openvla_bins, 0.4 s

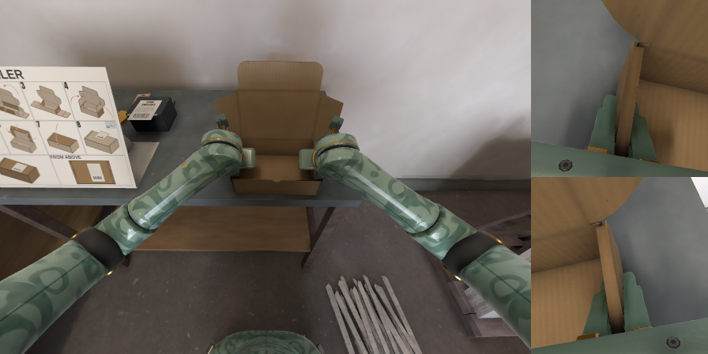R 141 -45 585, 2 -4 100, 100 3 -2, 9. L -80 -49 590, 2 -3 100, 100 3 -2, 9. Base. Head 0 52. Camera 465, 0 -62 -78

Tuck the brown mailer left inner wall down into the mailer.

116 119 132 128 126 123 78 116 123 130 128 125 124 69 128 128 128 128 128
